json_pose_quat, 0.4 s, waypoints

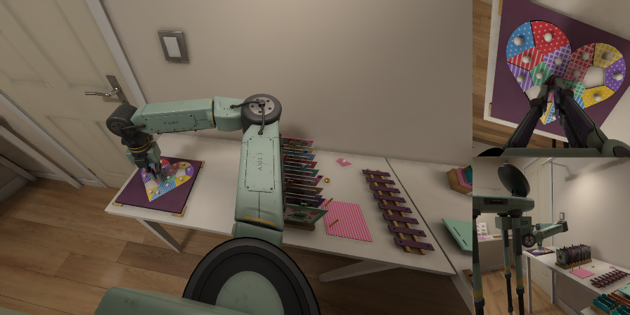R 534 379 41, -1 3 -100, 32 -95 -3, 9. Base. Head 10 48. Camera 234 14 537, 66 12 -74, 17 -98 0
{"arm": {"position": [0.534, 0.379, 0.041], "rotation": [0.016, -0.987, -0.161, 0.004], "gripper": 0.009}, "base": [0.000, 0.000, 0.000], "head": [0.175, 0.836]}

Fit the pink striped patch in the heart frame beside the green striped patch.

{"arm": {"position": [0.534, 0.379, 0.037], "rotation": [0.016, -0.987, -0.157, 0.003], "gripper": 0.006}}
